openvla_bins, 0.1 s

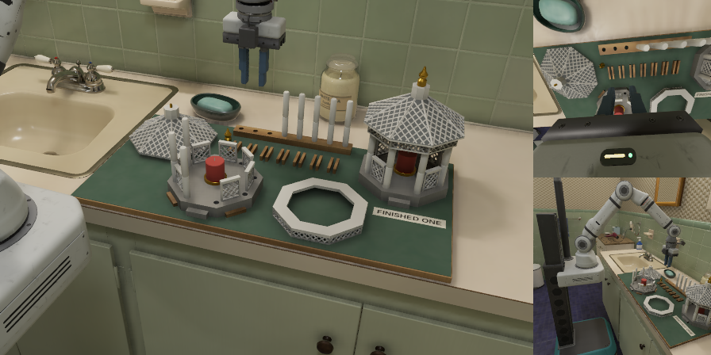R -26 -197 1052, -3 83 56, 96 18 -22, 25. Base. Camera 1413, 2 -83 -56

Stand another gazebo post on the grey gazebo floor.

141 125 138 128 128 128 59 128 128 128
